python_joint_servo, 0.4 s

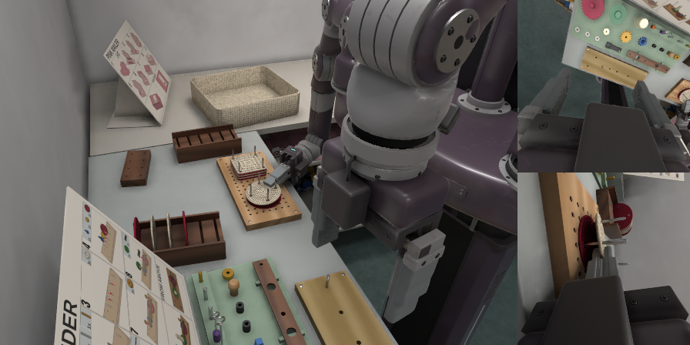R joints 113 87 57 32 -132 -84 -87, 162 -374 46, 94 30 -16, 15 4 99, 4. L joints 1 11 14 101 0 54 -1, 429 198 420, 0 0 -100, 0 -100 0, 94. Torso joints 867. Base. Camera 651 378 718, -42 -70 -58, -86 51 1
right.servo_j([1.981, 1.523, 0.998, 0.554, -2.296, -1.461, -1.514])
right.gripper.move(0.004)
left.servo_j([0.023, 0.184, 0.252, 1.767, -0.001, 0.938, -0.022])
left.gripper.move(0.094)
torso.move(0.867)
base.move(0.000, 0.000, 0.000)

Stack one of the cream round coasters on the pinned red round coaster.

right.servo_j([1.979, 1.522, 1.001, 0.554, -2.294, -1.457, -1.516])
right.gripper.move(0.015)
